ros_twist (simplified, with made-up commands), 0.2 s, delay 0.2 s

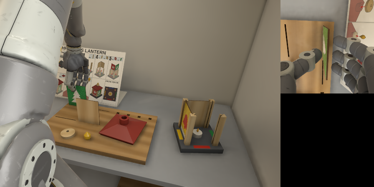R 468 544 140, 3 17 -98, 88 47 11, 20, tips 0 -23 176, 30 20 178, 0 21 179, -30 20 178. Camera 61 -220 537, 67 58 -46, 67 -74 5

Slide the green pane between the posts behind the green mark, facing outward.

twist: {linear: {x: 0.000, y: 0.001, z: -0.002}, angular: {x: 0.00, y: 0.00, z: 0.00}}
gripper: {position: 0.007}
thumb: {thumb_x: 0.000, thumb_y: 0.000, thumb_z: 0.000}
index: {index_x: 0.000, index_y: 0.000, index_z: 0.000}
middle: {middle_x: 0.000, middle_y: 0.000, middle_z: 0.000}
ring: {ring_x: 0.000, ring_y: 0.000, ring_z: 0.000}
